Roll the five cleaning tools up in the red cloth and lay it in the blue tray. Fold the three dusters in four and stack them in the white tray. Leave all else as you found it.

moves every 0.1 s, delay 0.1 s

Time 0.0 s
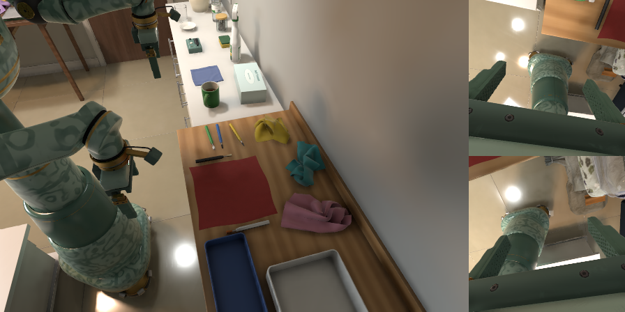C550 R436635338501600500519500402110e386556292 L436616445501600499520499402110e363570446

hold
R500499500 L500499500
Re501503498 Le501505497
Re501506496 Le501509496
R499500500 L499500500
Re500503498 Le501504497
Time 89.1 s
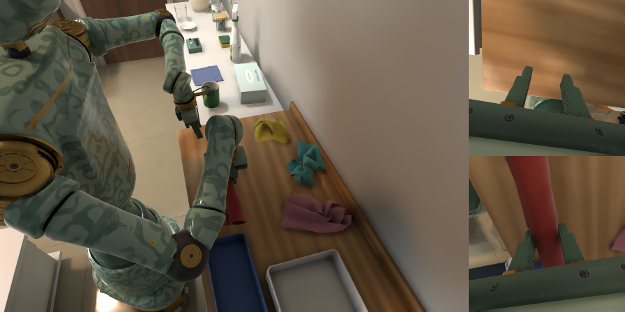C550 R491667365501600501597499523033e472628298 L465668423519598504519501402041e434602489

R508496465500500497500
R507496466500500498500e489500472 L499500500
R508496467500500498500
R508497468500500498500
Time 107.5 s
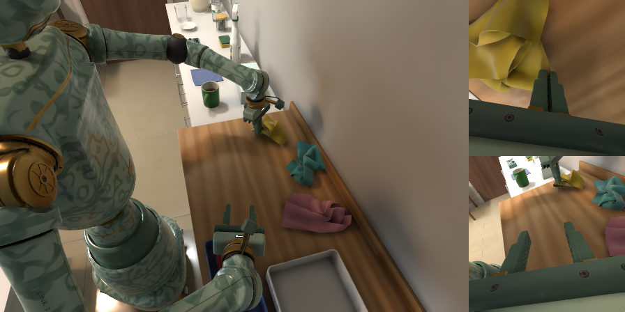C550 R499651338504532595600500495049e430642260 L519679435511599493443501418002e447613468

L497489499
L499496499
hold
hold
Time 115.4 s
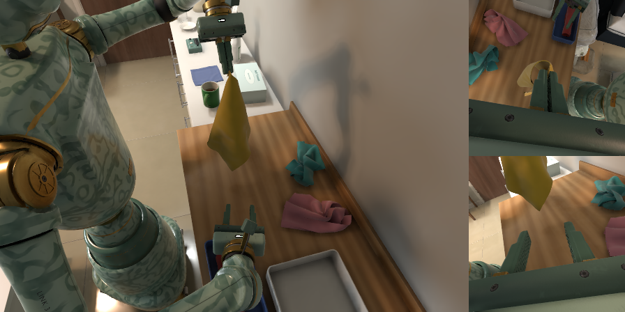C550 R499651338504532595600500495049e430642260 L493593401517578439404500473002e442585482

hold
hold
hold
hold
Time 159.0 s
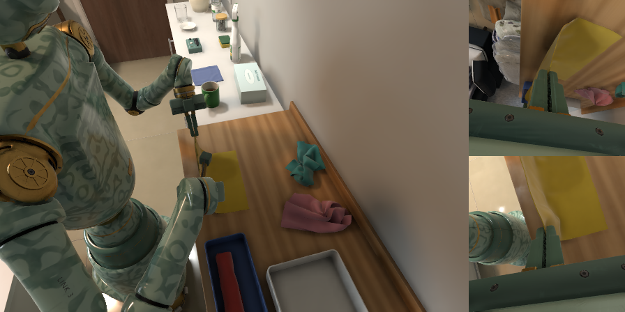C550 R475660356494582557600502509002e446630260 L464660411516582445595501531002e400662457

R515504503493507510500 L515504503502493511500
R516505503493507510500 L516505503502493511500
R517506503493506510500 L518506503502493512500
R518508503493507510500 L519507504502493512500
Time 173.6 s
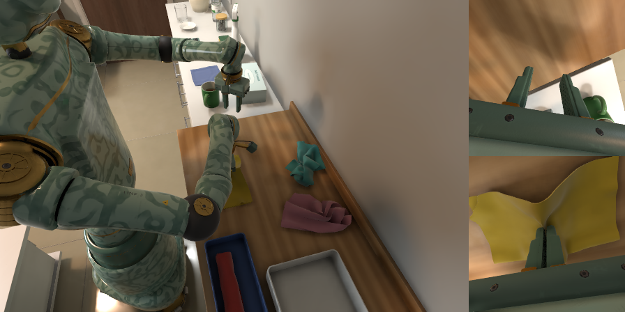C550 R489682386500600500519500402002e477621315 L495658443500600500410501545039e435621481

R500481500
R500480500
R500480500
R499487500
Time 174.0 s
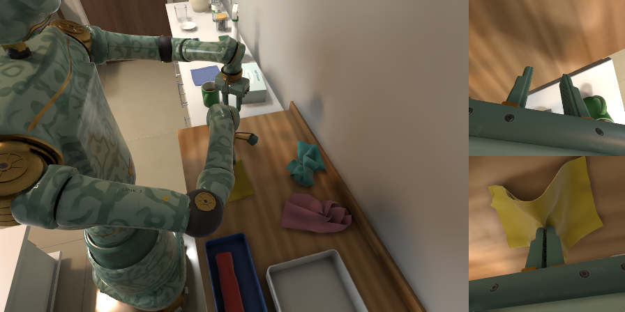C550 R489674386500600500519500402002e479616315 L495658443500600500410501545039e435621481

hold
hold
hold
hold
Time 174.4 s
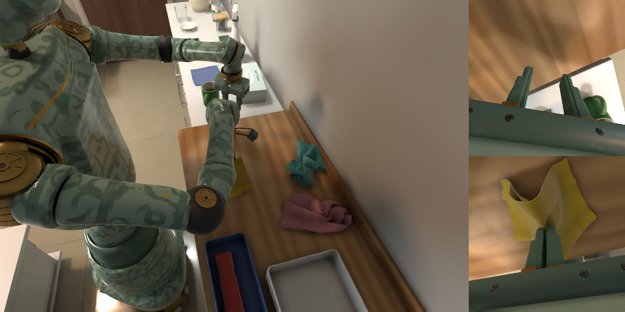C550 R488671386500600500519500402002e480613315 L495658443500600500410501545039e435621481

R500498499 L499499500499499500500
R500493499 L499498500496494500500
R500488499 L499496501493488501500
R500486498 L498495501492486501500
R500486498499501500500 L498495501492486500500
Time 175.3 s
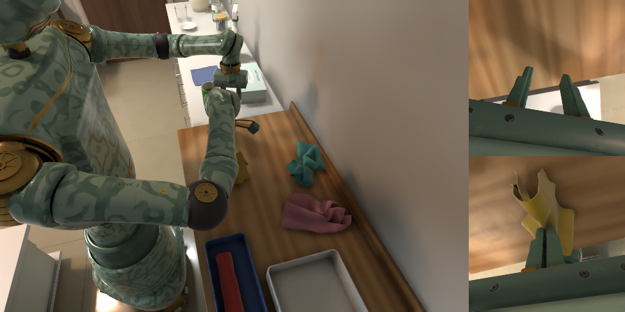C550 R489662385500600499518499402002e482607314 L494655444502598482401505515039e430620486

R500485498 L499495501491486501500
R500485498 L499494501492486500500
R500485498e501494499 L499495501492486500500
R500486498e501494499 L499495501491486500500
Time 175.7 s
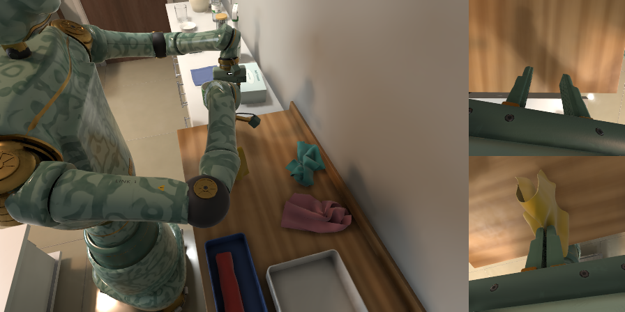C550 R489655385500600499518499402002e483602313 L494653445506595470400504492039e426621489

R500486499 L500495501491486501500
R500486499 L500495502492487501500
R500491499 L499496501495492500500
L499499500
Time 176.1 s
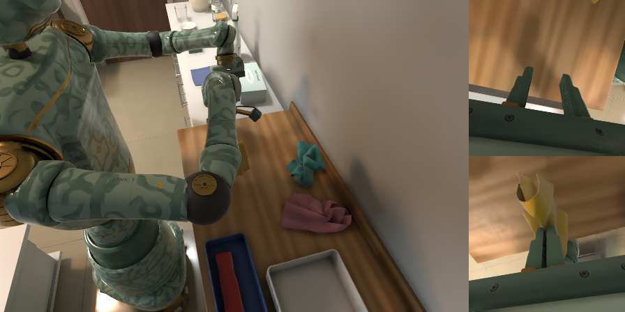C550 R489649384500600499518499402002e483598313 L494651445513590459404500470039e421622492

hold
hold
hold
hold
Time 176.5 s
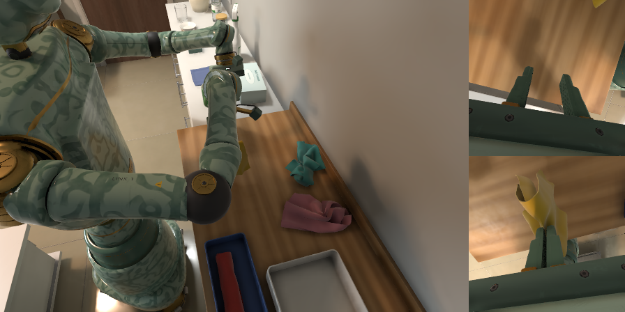C550 R489648384500600499518499402002e483598313 L494651446514590458405500468039e421622492

hold
hold
hold
hold
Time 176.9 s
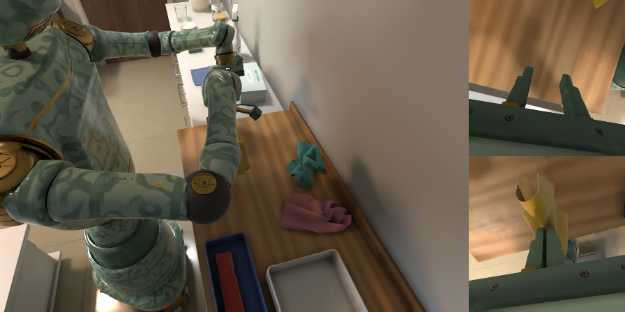C550 R489648384500600499518499402002e483598313 L494651446514590458405500468039e421622492

hold
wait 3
R500498498 L496502493495502499500e496509498
R501495497 L493505487490503498500e491515497
R502494497 L492507485488503498500
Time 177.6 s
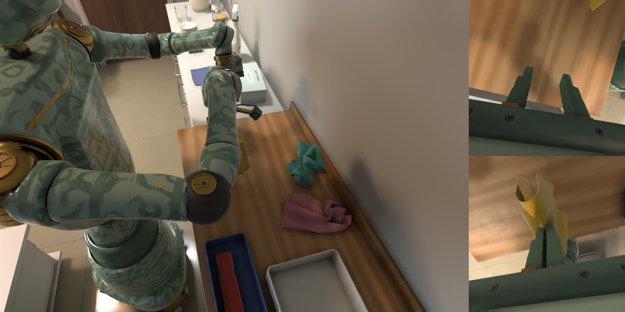C550 R489648384500600499518499402002e483598313 L493652443514587454405499470039e420624492

R501494497500499500500 L492506486488504498500
R501495497 L492506486488504497500
R501495497 L492506485488504497500
R501495497 L491506485488504498500
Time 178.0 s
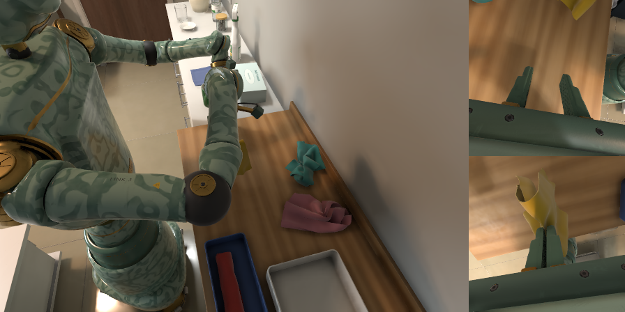C550 R490645382500600499519499402002e483596311 L489655437514576436403498477039e414632491

R502495497 L491506485487504498500
R502495497 L491506485487504497500
R501494497 L492506486488503498500
R501494497501499500500 L492506486488503498500
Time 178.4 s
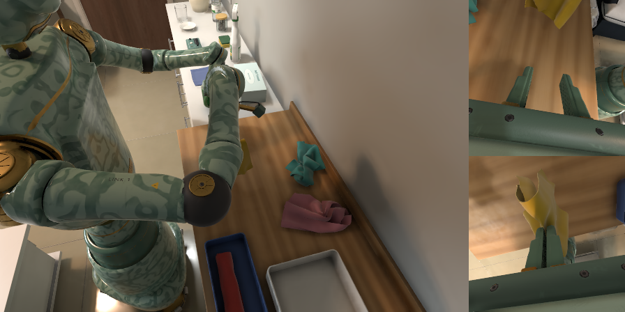C550 R491644381500600499519499402002e483595310 L486658431512563424402498482039e410637489

R501495497 L491505486488504498500
R501495497 L491505486488504497500
R501494497 L492505487488504497500
R501495497 L491505486488504498500
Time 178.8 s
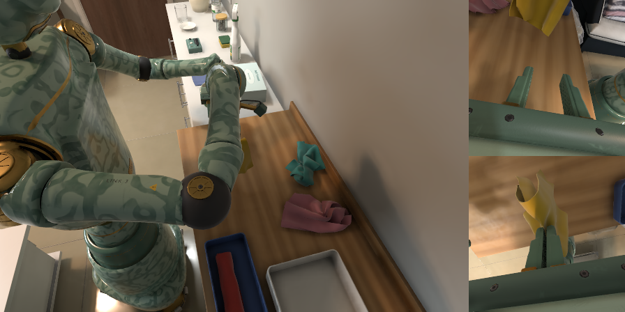C550 R492641380500600500520500402002e483593309 L482660425509548413401499489039e406643485

R501495497 L492505487489503498500
R501497498 L495503492493502499500
hold
hold
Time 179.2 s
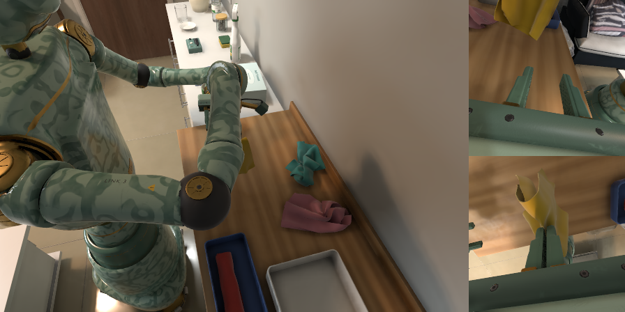C550 R492640379500600500520500402002e483592308 L480662421507536407400499493039e404648481

hold
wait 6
R500499500500503500500 L499498498500498499505
R500499500500506500500 L499496496499496499509
R500499500500507500500 L499494494499496500500
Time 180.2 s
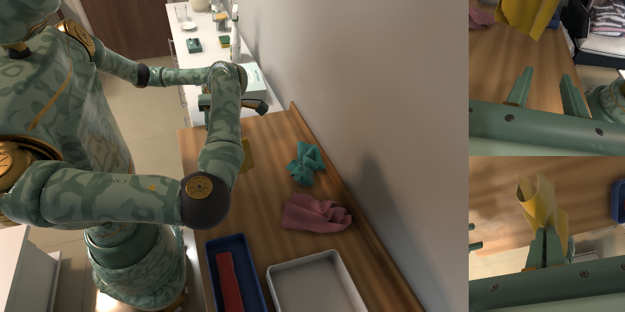C550 R492640379500600500518500402002e483592308 L480662421508536407400500492044e403648481

R501499500500508500500 L499493493499495500504
R501500500500510500500 L499494493498494499500
R500500500500511500500 L499492492498493499504
R501499500500513500500 L499491490498492499500e487508494
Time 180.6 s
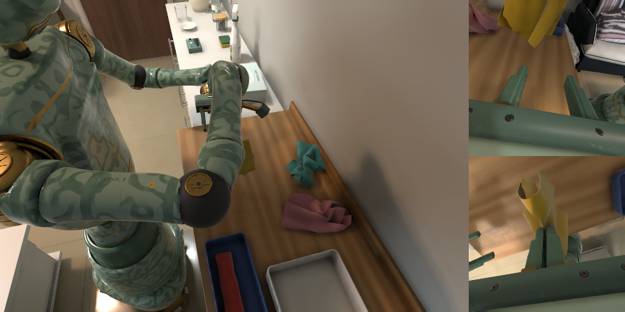C550 R493640379500600500505500400002e483590308 L479659418515534407401500484052e400649481

R502499500500514500500 L499490489498491499505e486509493
R501499500500515500500 L499489488498490499500
R501499500500517500500e500498500 L499488488497490498503
R502499500500518500500 L499488487497489498500
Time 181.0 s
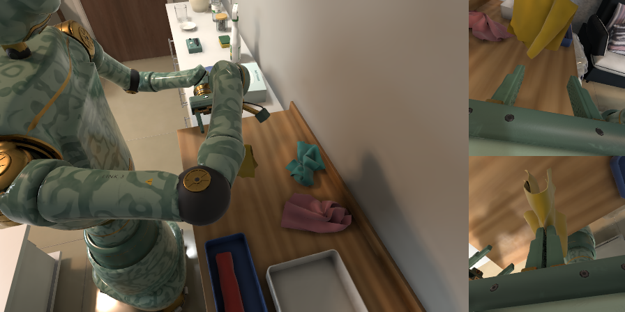C550 R493640379500600500484500401002e483588308 L479655413528531409404501471061e394653478

R502500500500518500500 L499487487497489499505
R501500500500518500500 L499487487497489499500
R502499500500517500500 L499488487497489498504
R502499500500516500500 L499488488498490498500
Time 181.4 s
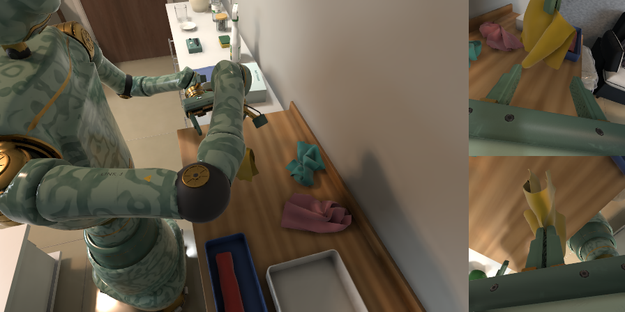C550 R494640379500600500457500410002e483586308 L479650408544526414411501455069e388656474

R501499500500515499500 L499489489498491499500
R501499500500513499500 L499491490498492499500
R501499500500511500500 L499492492498492499500
R501499500500510500500 L499492493498493499500
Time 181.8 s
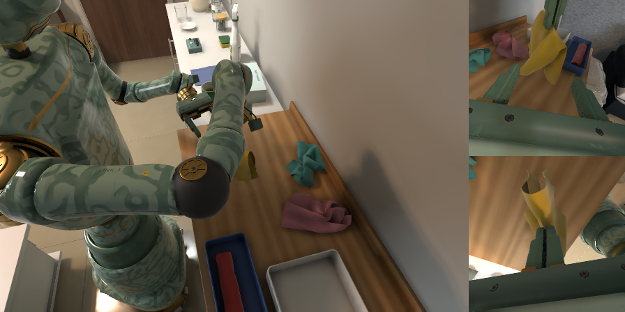C550 R495640379500600500436500423002e483583308 L478645402557522421419501442073e383661467

R500500500500509500500 L499493493499495499500
R500500500500508500500 L499494494499496499500
R501499500500506500500 L499495495499496500500
R500499500500504500500 L499497497499497500500
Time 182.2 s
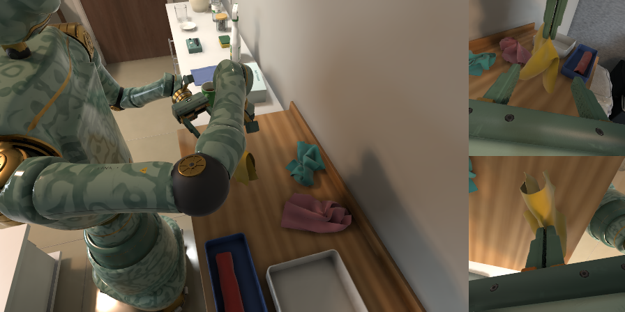C550 R496640379500600500427500432002e483582309 L478642400564520425424500435073e381663462

hold
hold
hold
hold
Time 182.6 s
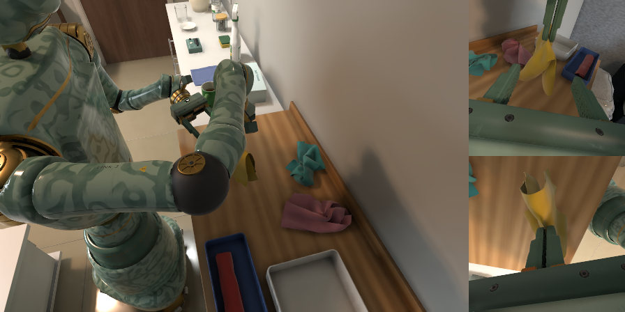C550 R496640380500600500425500434002e483582309 L478642399565520427425500434073e381663461

hold
hold
hold
hold
L507500491500500500497
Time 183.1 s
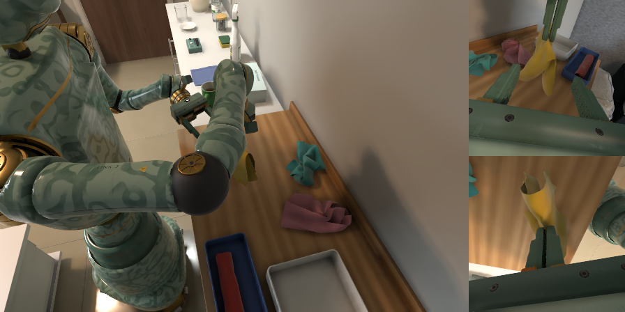C550 R496640380500600500425500434002e483582309 L478642399565520426425500434073e381663461

L514501482e518506482
R500500500 L516501481501500500496e518506480
L514501483500500500492e516504482
L511501486500500500500
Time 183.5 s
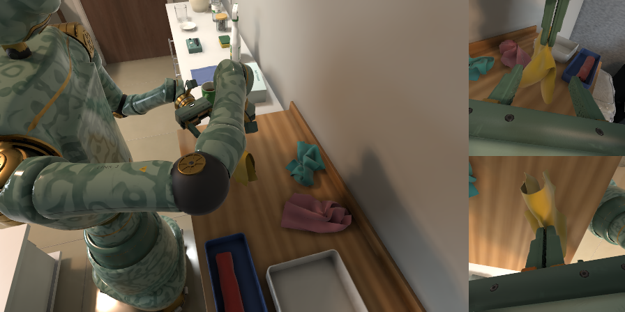C550 R496640379500600500425500434002e483582309 L483642393565520426425500434066e387665455

L509501488500500500497
L508502490
L507501492500500500497
L505501494
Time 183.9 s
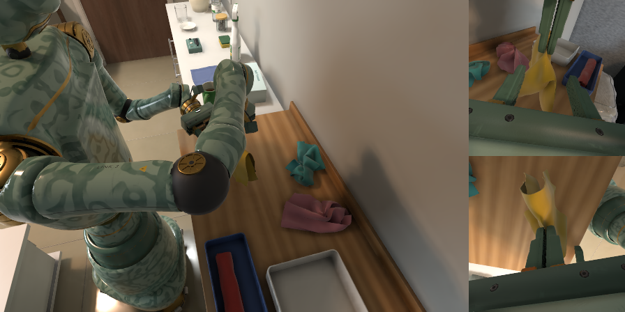C550 R496640380500600500425500434002e483582309 L488643388564520426425500434059e391666450

L503501495
hold
hold
L500500500
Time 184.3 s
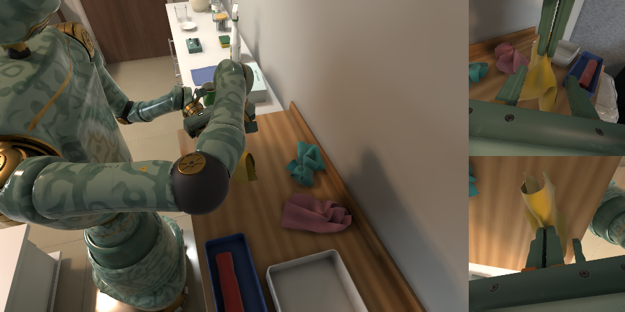C550 R496640380500600500425500434002e483582309 L489644386565520426425500434056e393666448

hold
L500499500500500500488
hold
hold
hold
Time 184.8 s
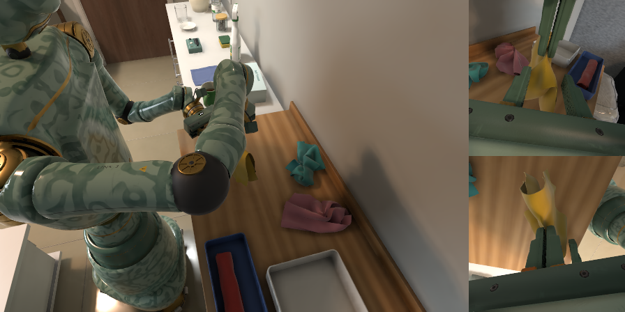C550 R496640380500600500425500434002e483582309 L490644386565520426425500434044e393666448

L499500500500500500488
hold
hold
L500499500500500500490
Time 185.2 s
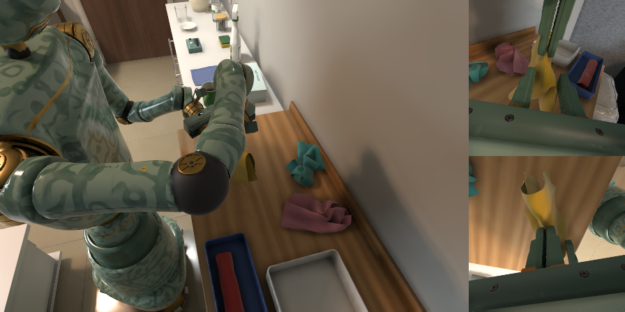C550 R496640380500600500425500434002e483582309 L490644386565520426425500434032e393666448

L500499500500500500490
L500500500500500500497
hold
hold
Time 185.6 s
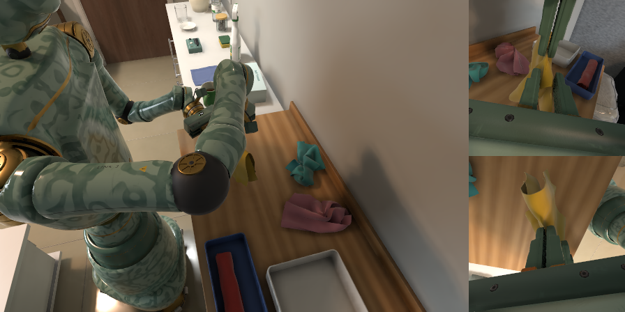C550 R496640380500600500425500434002e483582309 L490644386565520426425500434019e393666449

L499499500500500500490
hold
hold
L500500500500500500495
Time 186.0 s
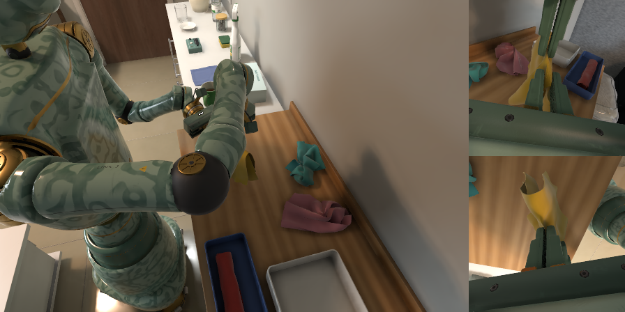C550 R496640380500600500425500434002e483582309 L490644386565520426425500434010e393666449

L500500499500500500495
hold
L499499500
hold
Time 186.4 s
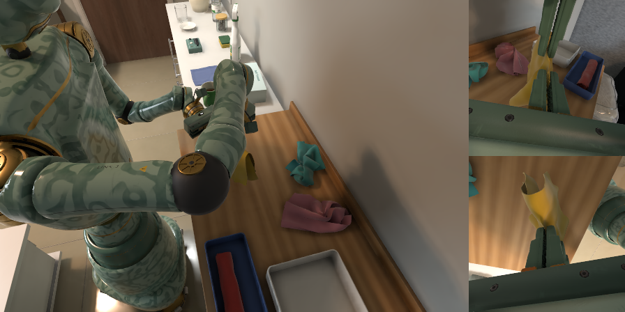C550 R496640380500600500425500434002e483582309 L490644385565520426425500434004e393666448

hold
hold
hold
hold
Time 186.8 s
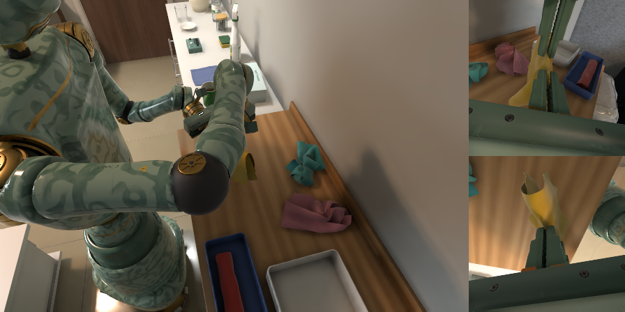C550 R496640380500600500425500434002e483582309 L490644386565520426425500434004e393666448

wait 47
L499498500504500503500
L499497501508500506500
L499496501509500508500
L499496501509500508500
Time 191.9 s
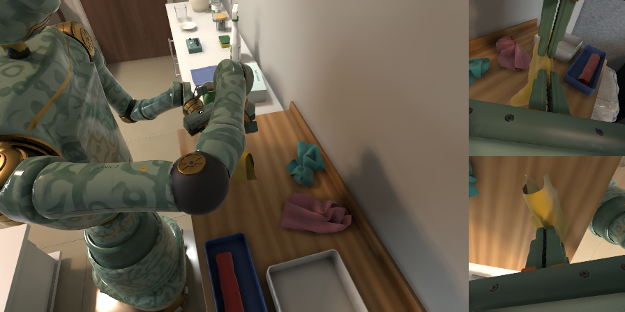C550 R496640380500600500425500434002e483582309 L489643386563529428425500434004e397665449

L499496501510500508500e524492503
L499496501509500508500
L499497501505500505500
hold
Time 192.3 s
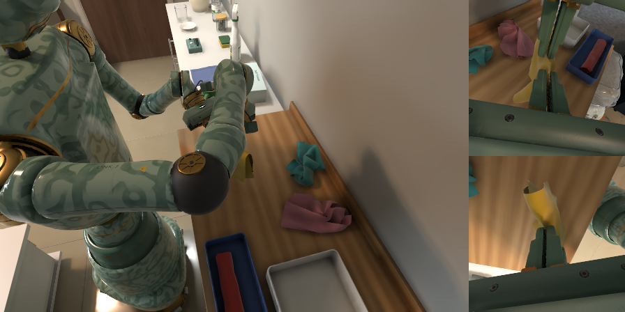C550 R496640380500600500425500434002e483582309 L489641386559545433425500434004e407662451

hold
hold
hold
hold
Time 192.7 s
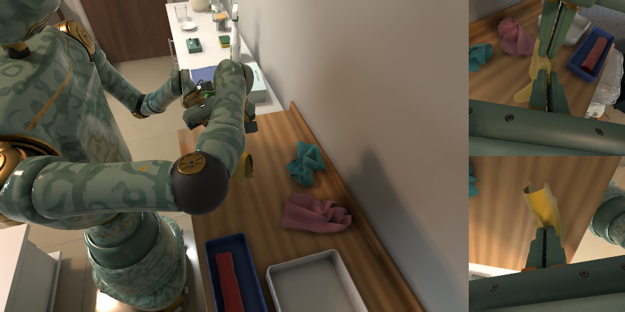C550 R496640380500600500425500434002e483582309 L489641386559546433425500434004e408661452

hold
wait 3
L500499500500500500511
hold
hold
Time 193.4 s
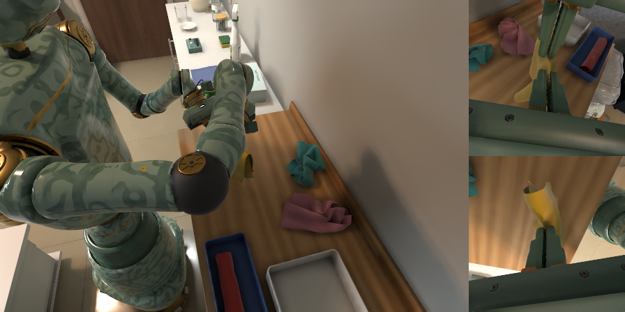C550 R496640380500600500425500434002e483582309 L489641386559546433425500434004e408661452

hold
hold
hold
L499500499500500500515
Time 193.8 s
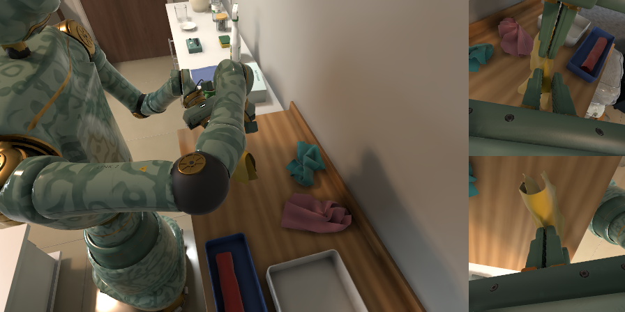C550 R496640380500600500425500434002e483582309 L489641386559546433425500434015e408661452

hold
L499499500500500500505
L497496503
L493493507500500500505
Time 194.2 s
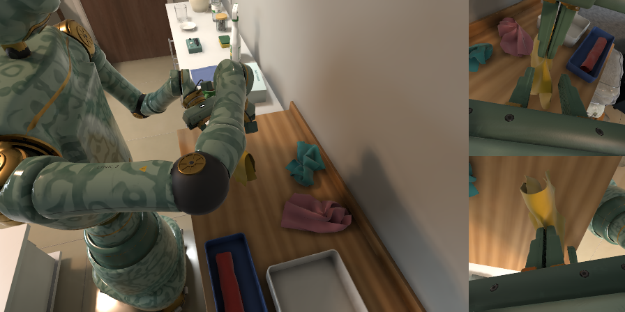C550 R496640380500600500425500434002e483582309 L489641386559546433425500434035e408661452

L489491512
L486491516
L486494517
L487498518
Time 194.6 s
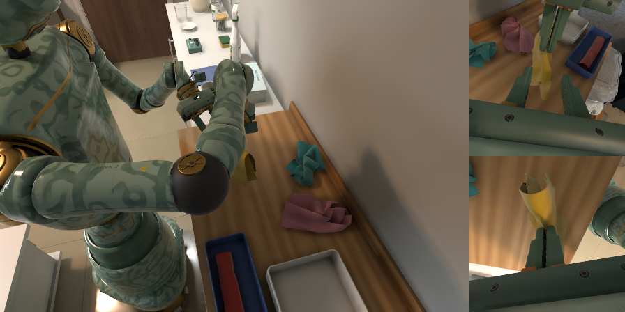C550 R496640380500600500425500434002e483582309 L484637392559546433425500434040e406660457

L488500520e484499516
L488502522e481499516
L488504524e478497518
L487507526e474496519
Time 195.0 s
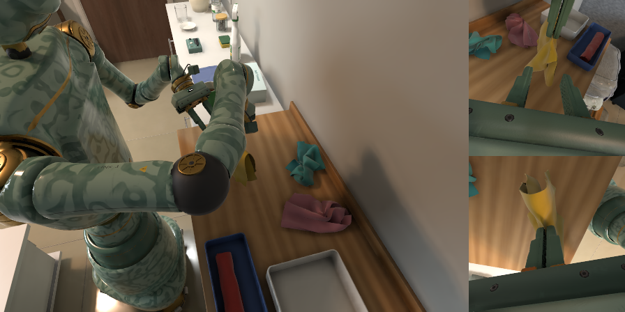C550 R496640380500600500425500434002e483582309 L478638403559546433425500434040e396659467

L487509528e470495518
L488511529e469494516
L492508520e478496510
L496503508
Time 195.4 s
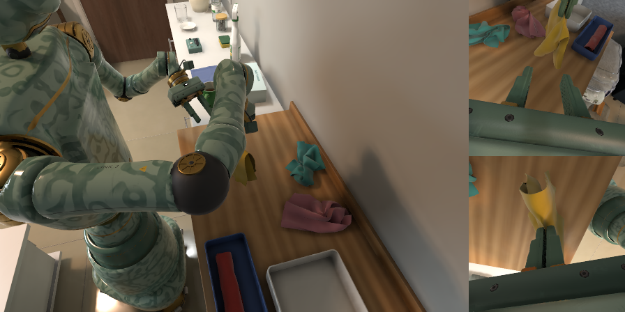C550 R496640380500600500425500434002e483582309 L473642414559546433425500434040e386657473

hold
hold
hold
L500500500
hold
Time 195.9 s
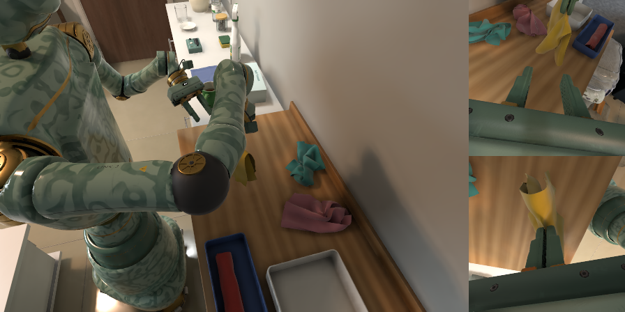C550 R496640380500600500425500434002e483582309 L473642415559546433425500434040e384657474

hold
R509499493501502497500
R519499486502504494500e499506483
R523500482503504493500
R523500480502504492500
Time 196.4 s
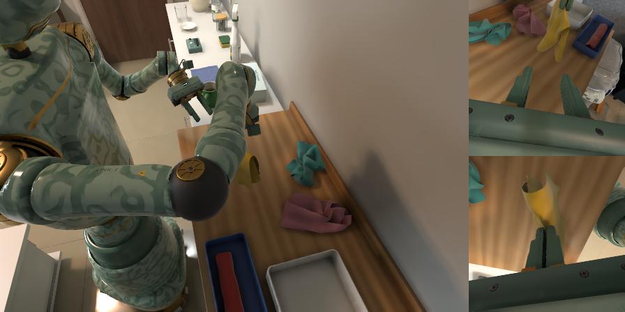C550 R501640376505600502423506437002e482584303 L473642415559546433425500434040e384657474

R523500479502504492500
R524499479502504492500
R524499478503505492500
R525499476503505492500
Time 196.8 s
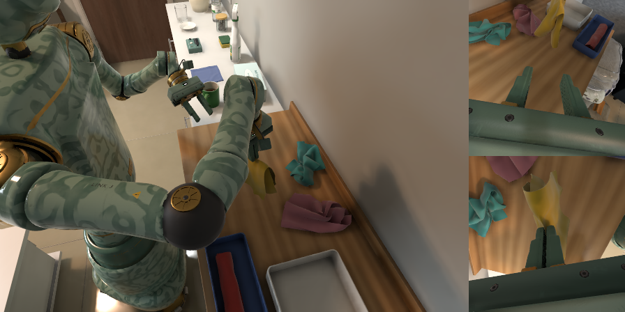C550 R510640368516599505421516441002e481585296 L473642415559546433425500434040e384657474

R525500475502504493500
R525500473502504492500
R526500471504505492500
R527499469505506492500
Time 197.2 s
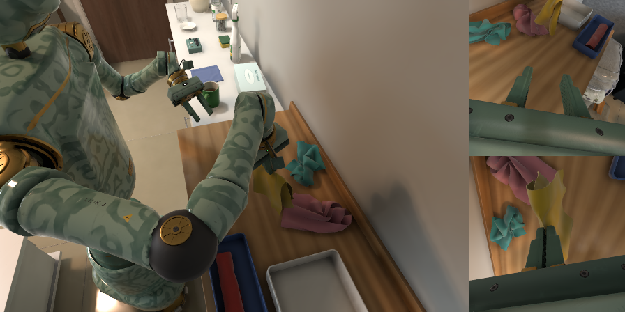C550 R523640355529595507419529449002e477588283 L473642415559546433425500434040e384657474

R529500465505506492500
R530501462505506492500
R531500459505506492500 L500500500501498501500
R531501458505505492500 L501501500502496503500
